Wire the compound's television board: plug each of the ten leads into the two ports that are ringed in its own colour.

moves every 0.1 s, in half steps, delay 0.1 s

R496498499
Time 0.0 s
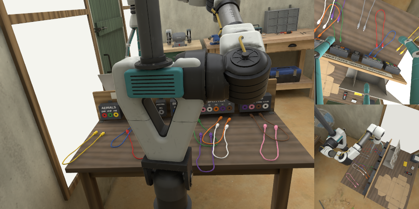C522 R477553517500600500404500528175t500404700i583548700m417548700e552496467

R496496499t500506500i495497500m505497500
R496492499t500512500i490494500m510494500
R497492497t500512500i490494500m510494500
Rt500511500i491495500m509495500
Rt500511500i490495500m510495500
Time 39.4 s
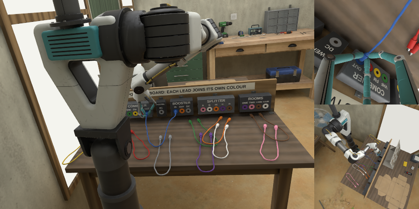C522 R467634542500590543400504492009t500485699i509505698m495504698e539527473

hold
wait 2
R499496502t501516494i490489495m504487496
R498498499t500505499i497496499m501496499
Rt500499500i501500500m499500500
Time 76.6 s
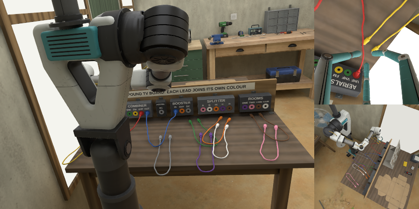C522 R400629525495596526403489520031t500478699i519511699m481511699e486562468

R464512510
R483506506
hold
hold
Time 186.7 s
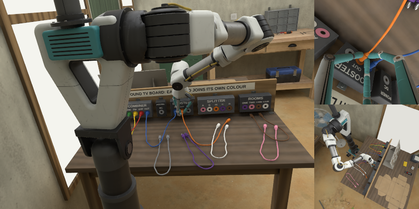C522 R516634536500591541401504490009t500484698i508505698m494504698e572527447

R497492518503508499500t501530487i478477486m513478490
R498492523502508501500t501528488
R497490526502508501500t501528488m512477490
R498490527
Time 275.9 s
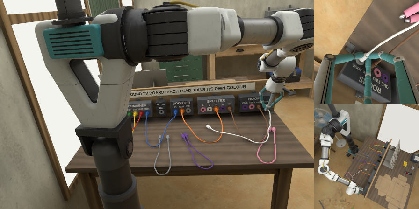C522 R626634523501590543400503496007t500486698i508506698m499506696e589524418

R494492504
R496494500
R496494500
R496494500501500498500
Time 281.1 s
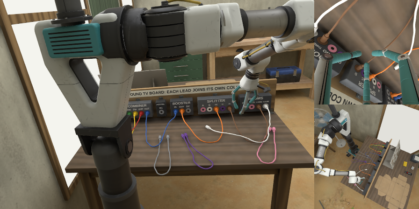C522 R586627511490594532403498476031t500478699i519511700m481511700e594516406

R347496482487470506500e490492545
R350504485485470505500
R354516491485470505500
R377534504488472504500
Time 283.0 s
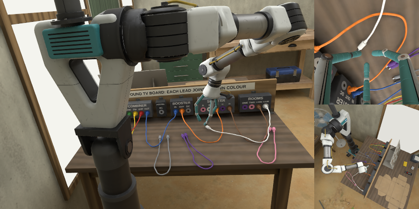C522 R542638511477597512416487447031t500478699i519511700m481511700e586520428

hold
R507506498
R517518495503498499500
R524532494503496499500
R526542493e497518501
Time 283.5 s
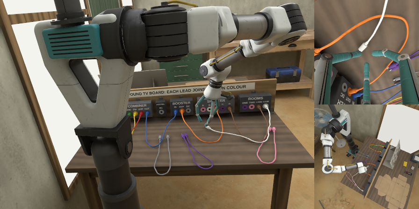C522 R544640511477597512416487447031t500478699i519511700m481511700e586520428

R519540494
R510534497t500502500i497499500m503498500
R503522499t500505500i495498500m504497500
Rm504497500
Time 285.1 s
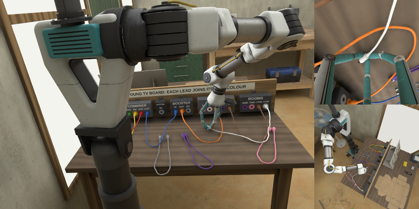C522 R547647510477597512417487446010t500485699i509506698m493506698e585523429

R501442496508520495500
R503438499513532494500
R504444506515538493500t500515495i491489495m505487496
R506456519517542494500e514490469
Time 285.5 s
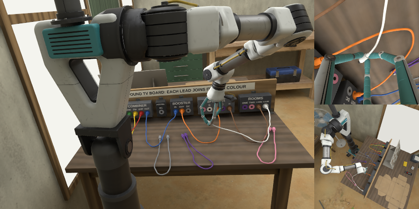C522 R548639510481596519411492454010t500485699i509506698m493506698e588521424

R508470535518544492500e506504485
R511484545518542492500e500516496
R512494547515540493500t500516495i492490496m504487497e495522507
R510498547515534495500
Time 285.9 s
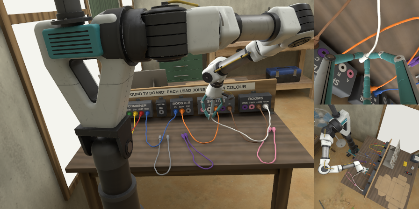C522 R551635517492595532403500477010t500485699i509506698m493506698e589521421

R509500544512526496500
R506498541508518496500t500517494i493490496m504487496
R504498536505512498500
R500498528
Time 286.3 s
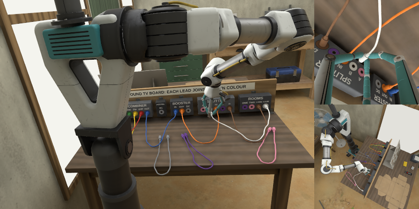C522 R553635524498593537401502489010t500485699i509506698m492505698e588524423

R500498517i494489496
hold
hold
hold
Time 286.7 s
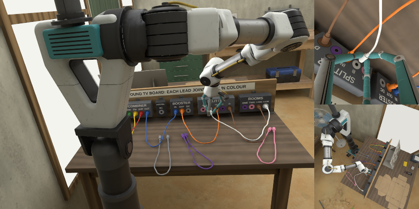C522 R553635527499593537400503491010t500485699i509505698m493505698e587524425

R498496499
Rt500516494i494488496m503488497
R497496501
R496496505498502499500
R494496511498504499500
R494496517t500518494
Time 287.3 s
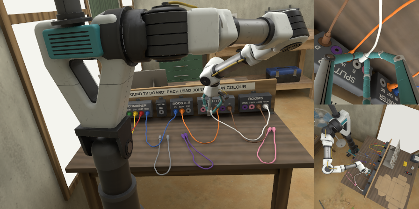C522 R553635527499593537400503491010t500484699i509505698m493505698e586524426

R495496519
R497498518t500514496i487493495m512492495
R500498517507500498500
R500498513513500499500
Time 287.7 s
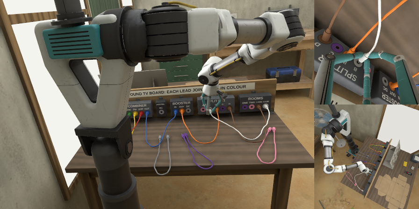C522 R553635530500593537400503492010t500484699i509505698m493505698e585524429

R499496508520500499500
R498494506520500499500t500516495i485490493m511489494
R497494508516500497500t500517494i482488492m513488493
R497492508511500498500t500519493i480487490m515486491
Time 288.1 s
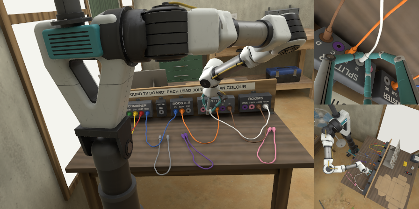C522 R553635531500590543400504493009t500485699i509507698m496507697e586527426

Rm514486492
hold
hold
R495494507
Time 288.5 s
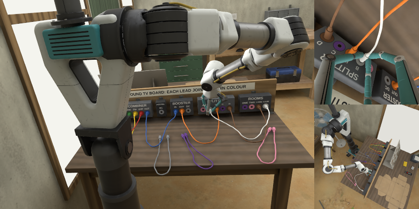C522 R554635532501588547400505493009t500485699i509507698m497507697e586528424

hold
R495492507502500501500t500525490i473483486m521482487
R496492511500504500500t500526489i471482484m522481486
R496490516500506500500
R494490521500508500500
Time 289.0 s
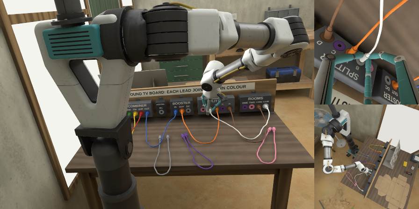C522 R554635532502589546400505494008t500486698i508507697m498507696e586528425

R495488526502508501500
R494488528503506499500
R492488527503504499500
R491488524
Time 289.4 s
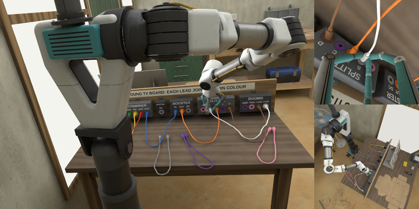C522 R554635533503589545400505499008t500486698i507507697m500507695e585529426

R492490516t500527490i472481485m520482488
R492494504t500527490
R493496495
R491496495
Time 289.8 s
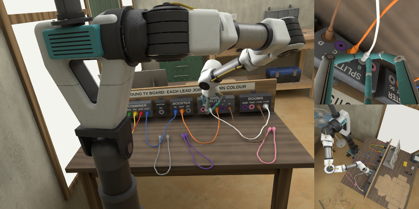C522 R554635533505589545400505500008t500485698i508507697m501506695e585529427

hold
hold
hold
R496496500t500522492i478485489m517486491
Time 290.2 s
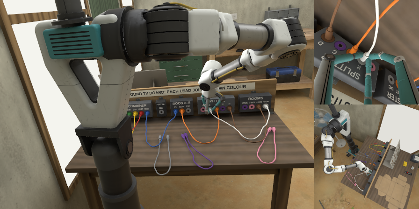C522 R554635533505589546400505500007t500485698i507507697m500506695e586529426

R497498501t500509498i491494497m507494497
Rt500499500i501500500m499500500
Rt500499500i501500500m499500500
R498498499496494500500t500499500i501501500m498501500
R500496496490488498500t500499500i501501500m498501500e496478516
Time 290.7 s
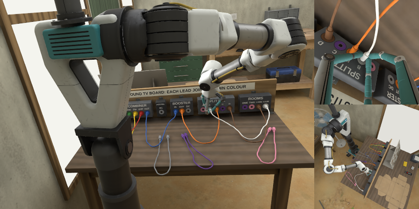C522 R554635533504589546400505499012t500482699i509508698m498507696e586529426

R501496492481480495500t500498500i502501500m498501500
R500494489473472492500t500498499i502500499
R500496487465468491500i501500499
R499494487463466491500t500501500
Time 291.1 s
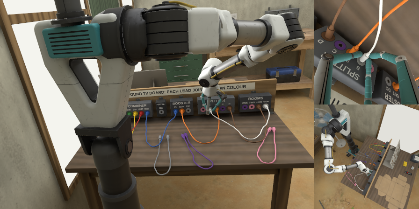C522 R554635532502593538401507488016t500480698i511509698m496508696e584523431

R499494487465466491500t500503500
R499494487469470493500
R498494489475476493500
R496496492481482495500t500499501i503501501m495501501
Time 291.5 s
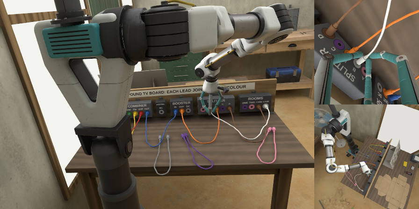C522 R554635529501597522404508472014t500483698i511509697m496508696e581519437

Rt500498501i506501502m491502502
Rt500498501i506501502m489502503
Rt500498500i506500501m492501502
R499496497m495500501
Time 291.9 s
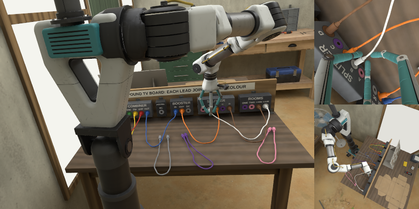C522 R554635528502599514407507464024t500481699i516510699m486510698e578518441

Rt500499500i502500500
hold
Rt500502501i499499501m501499501
Rt500504500i497498500m503498500
R500496496t500505500i496498500m504498500
Rt500506500i495497500m504498500
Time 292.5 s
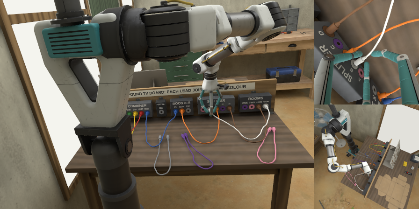C522 R554635528502599514407507464024t500482700i517510700m484509699e578518441

Rt500505500m504498500
R498498499t500505500i495496499m504498500
Rt500505500i494496499m504498500
Rt500501500m504498500
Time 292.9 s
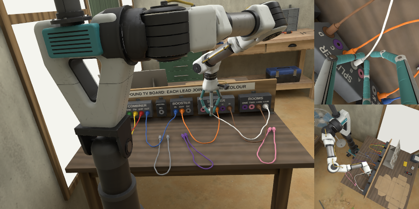C522 R555635527502599514407507464013t500489700i514509700m490506699e579518441

Ri494496499m504498500
R497496501i494496499m504497500
Ri494496499m499500500
R496496500i494496499
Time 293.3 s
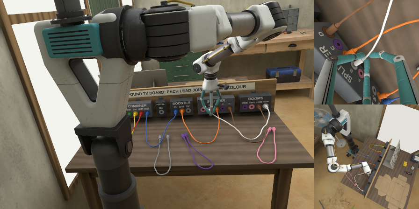C522 R554635527502599514407507464009t500488700i510507700m493505700e579518441

R492496504i494495499
R492496510i494495499
R494494517i493495499
R494492521i493495499
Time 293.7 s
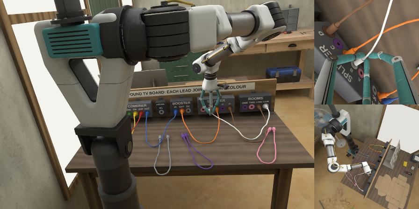C522 R554635528502599514407507464009t500487700i508506701m492505699e578518442

R495490524i496496498m500499500
R495488530t500507497i489492494m507494497e487498519
R496488535t500513495i482488491m514490494e486498520
R493486536t500516494i478485489m517487492e487498519
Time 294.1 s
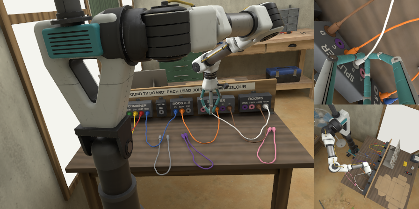C522 R555635529502599512407506464005t500490699i506506701m495506699e577518443

R489484536e487496519
R486482538e487496517
R485484539e488496515
R485484539506498500500e492500510
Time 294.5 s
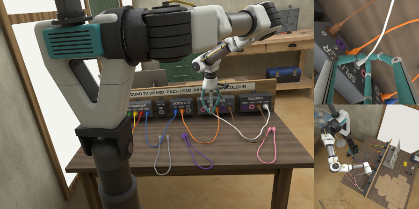C522 R555635529502599511407506465004t500492698i505507700m497507698e575518445

R484484537
R485490518
R485494499
R487496495
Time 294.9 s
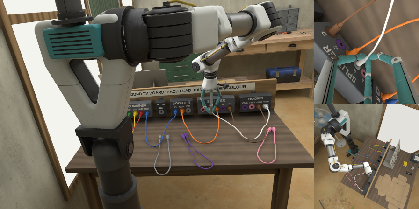C522 R555635529503599512407507465003t500491698i505507700m497507698e576518445

hold
hold
hold
hold
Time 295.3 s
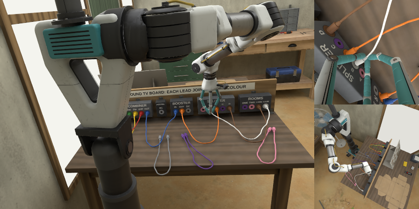C522 R554635529502599513407507465002t500490699i503505700m496505698e577518443

R494498504
R493500506
R493498512
R493496519
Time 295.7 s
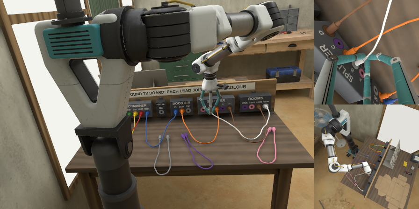C522 R554635529502599514407507465002t500490699i503505700m496505698e577518443

R493492525
R493490531
R491486537
R489484541
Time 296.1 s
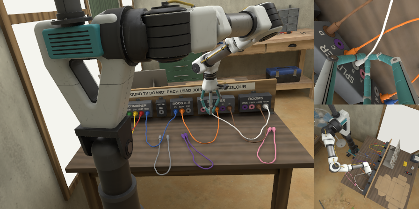C522 R555636529502599512407507465002t500491698i504505700m496505698e576518444

R488482545
R486482544
R485482539
R485482539
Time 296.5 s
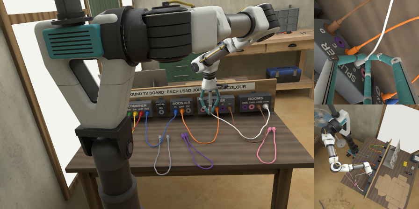C522 R554636530502599511406506465002t500493698i504507700m496507698e575519446

hold
R486482538
R489488517
R494494498
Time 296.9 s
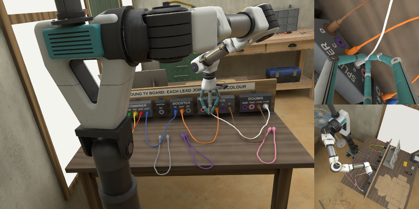C522 R554636530502599511406506465002t500493698i503507700m496506698e574519446

R494494493
R496494494
hold
hold
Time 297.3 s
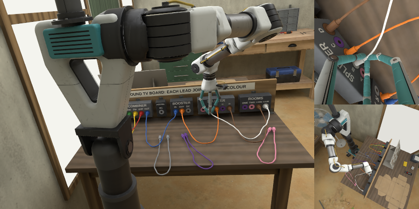C522 R554636530502599513407507464001t500491698i502505700m495504698e576519444

R496494500
hold
Rm516490492
Rt500508497i490491494m510494495
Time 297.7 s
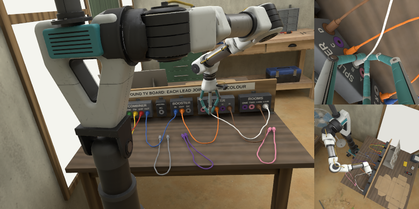C522 R554636530502599514407507464001t500491699i502505699m494504698e577519443

R499494497t500498499i504499498m498501499
Rt500491501i513504500m490505501
R498494495t500490501i515505500m490505501
R498494495t500490502i517505502
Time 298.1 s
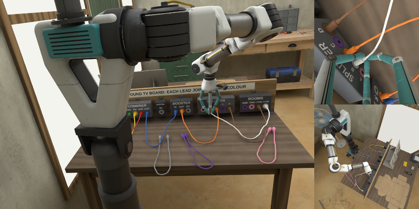C522 R554636530502599514407507464017t500483699i510508698m487508699e577519443

R496494492i513503501e500492500
R499484487t500499500i508502501
R495472479502502501500t500504499i500499500m502499500
R486460458507510505500t500506499i496498500m504498500
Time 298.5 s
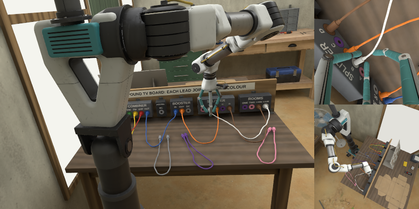C522 R554634528502599514407507464029t500480700i522512700m484509699e578517442

R473454435511520510500i495498500
R456460411516528514500t500503500i495498500
R440472392519536518500i495498500
R429486382521538518500i498499499m501499500
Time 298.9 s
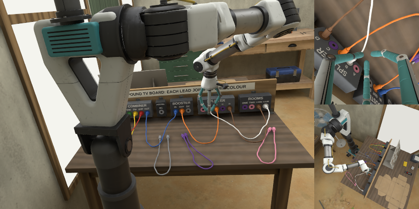C522 R550629519499598520403504474019t500485699i516509700m488507699e584515433

R420494376522540521500t500506498i493496497m508495497
R417496378524540522500t500501499i497498499m502499499
R416498377524542522500t500506498i491495497m507496497
R416498375524542522500t500497502i502501502m495503502e522544384
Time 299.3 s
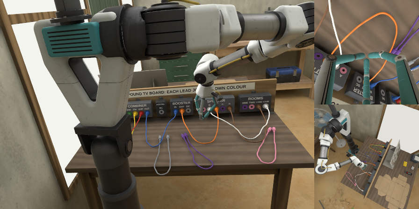C522 R538628502495595532400496495009t500488698i510506698m492504697e591520414

R416498377524542522500e514544392
R416506381524540522500e508546405
R421514392524540522500e499550421
R434536414523536519500e495554445
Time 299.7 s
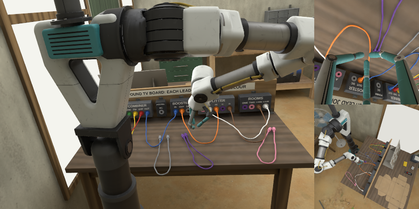C522 R524629482494588547403483519015t500486700i512507699m488507699e594530396

R446552437521532518500
R461556460516524514500
R473546475511518510500
R484528486
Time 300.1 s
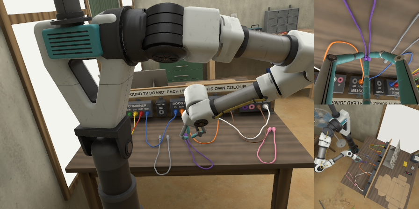C522 R518635475494583555408474530015t500486700i512507699m488507699e592537393

hold
hold
hold
hold
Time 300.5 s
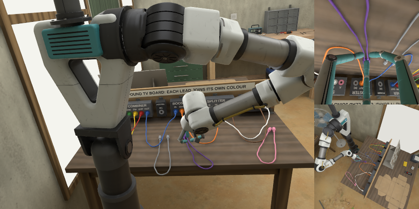C522 R517638473495582557410472532015t500486700i512507699m488507699e591540392

R496520500502500501500
R496540500
R496552500
R497548501t500504500i498499500m502499500
R498534499t500506500i496498500m504498500
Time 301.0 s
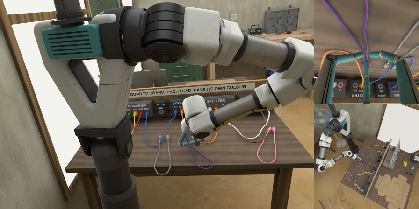C522 R517644474494582557410471532015t500486700i512507699m488507699e590544394

R496520499t500506500
Rt500506500i496498500m504498500
Rt500506500i496498500m504498500
R494502500t500505500i496497500m504498500
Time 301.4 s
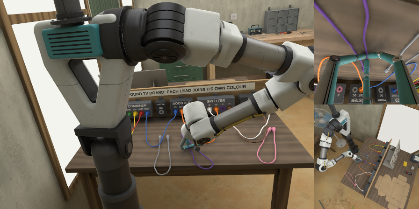C522 R517647474494582557410471532004t500493700i508505699m492505699e589545394

R489500500t500506500i496497500m504498500
R469498503t500506499i495496499m504497500e494510521
R447498506i494495499m505496500
R438498507m506496499
